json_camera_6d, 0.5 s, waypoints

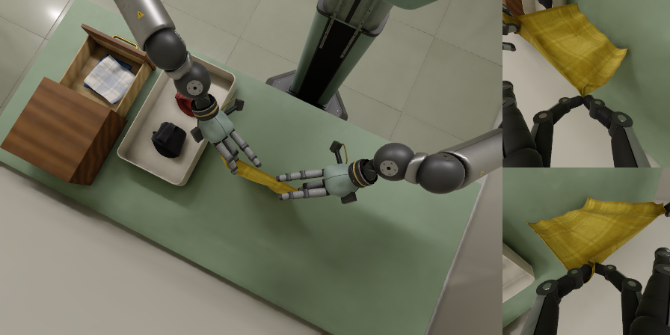R -63 -31 751, 26 65 71, 66 42 -62, 0, tips 0 0 139, 23 99 132, 0 16 145, -23 49 147. L 146 67 726, -60 34 73, 80 16 58, 0, tips 0 4 145, 23 -102 129, 0 -12 144, -23 -104 128. Base. Camera 1783, 0 -14 -99
{"right": {"position": [-0.063, -0.031, 0.751], "rotation": [0.705, -0.631, 0.323, 0.660, 0.419, -0.623], "gripper": 0.000, "thumb": [0.000, 0.000, 0.139], "index": [0.023, 0.099, 0.132], "middle": [0.000, 0.016, 0.145], "ring": [-0.023, 0.049, 0.147]}, "left": {"position": [0.146, 0.067, 0.726], "rotation": [-0.082, -0.928, 0.363, 0.796, 0.158, 0.584], "gripper": 0.000, "thumb": [0.000, 0.004, 0.145], "index": [0.023, -0.102, 0.129], "middle": [0.000, -0.012, 0.144], "ring": [-0.023, -0.104, 0.128]}, "base": [0.000, 0.000, 0.000]}

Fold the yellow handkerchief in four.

{"right": {"position": [-0.085, 0.014, 0.763], "rotation": [0.672, -0.668, 0.320, 0.691, 0.410, -0.596], "gripper": 0.000, "thumb": [0.000, 0.003, 0.137], "index": [0.023, 0.099, 0.132], "middle": [0.000, 0.001, 0.139], "ring": [-0.023, 0.049, 0.147]}, "left": {"position": [0.123, 0.114, 0.736], "rotation": [0.008, -0.932, 0.364, 0.812, 0.219, 0.542], "gripper": 0.000, "thumb": [0.000, -0.007, 0.140], "index": [0.023, -0.102, 0.129], "middle": [0.000, 0.003, 0.138], "ring": [-0.023, -0.104, 0.128]}, "base": [0.000, 0.000, 0.000]}
